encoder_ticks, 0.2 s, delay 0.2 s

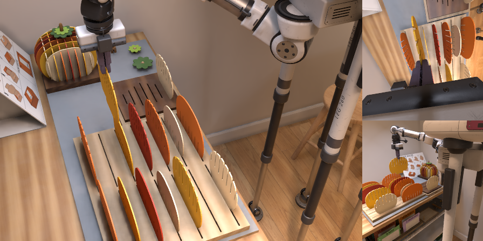R joints 46 114 -79 80 -68 104 -53, 782 -21 331, 0 0 -100, -100 -2 0, 2. Torso joints 682. Base. Camera 926 902 1016, -26 -68 -69, -94 35 1
2574,3347,1144,2957,1278,3227,1450,2,682,0,0,2048

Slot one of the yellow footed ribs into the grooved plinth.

2773,3329,1212,3132,1301,3220,1445,0,682,0,0,2048
